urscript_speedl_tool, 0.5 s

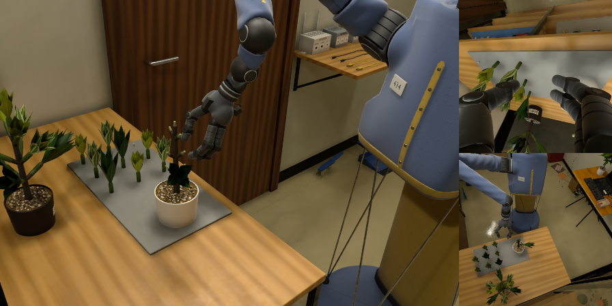R -81 638 1066, -52 85 -7, 46 22 -86, 58, tips 0 -41 177, 15 39 178, -15 39 178. Base. Camera 772, 2 53 85, 100 -4 0

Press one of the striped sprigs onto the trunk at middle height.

speedl(in_tool([0.038, -0.115, 0.079, -0.16, -0.15, 0.46]), a=5)
rq_move(158)
set_thumb([0.000, 0.000, 0.000])
set_index([0.000, 0.000, 0.000])
set_middle([0.000, 0.000, 0.000])
set_base([0.000, 0.000, 0.000])
